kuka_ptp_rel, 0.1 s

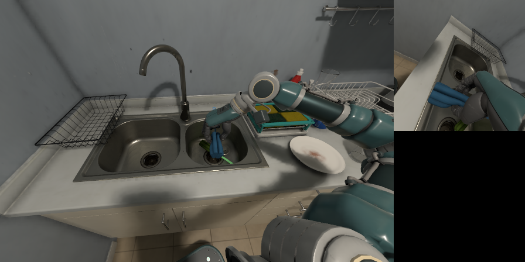R joints 113 89 -99 126 113 -67 -21, 383 -233 999, -3 2 -100, 53 85 1, 13, tips 15 32 124, 24 59 125, 7 59 125, -10 43 56, -22 42 51. Torso joints 622. Base. Head -25 44. Camera 124 -43 1347, 65 -30 -70, -42 -91 -1

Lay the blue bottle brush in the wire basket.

PTP_REL {A1 0.04, A2 -0.03, A3 0.03, A4 0.12, A5 -0.05, A6 0.00, A7 0.16}
GRIP(0.2)
SET_base({forward 6.4, left 14.1, turn_left 0.53})
